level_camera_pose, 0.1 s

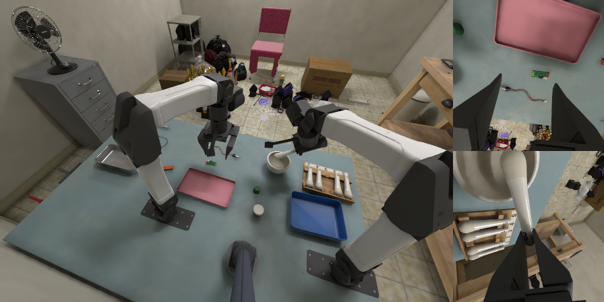R 280 511 429, 44 81 38, -18 -34 92, 14. L -38 486 385, -1 100 -2, -96 -1 28, 75. Camera 641, 0 77 64, 100 0 0
R570628357544581538482466592014 L490622346499600498404499528075

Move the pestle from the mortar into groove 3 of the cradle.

R570625356540583538484466593004
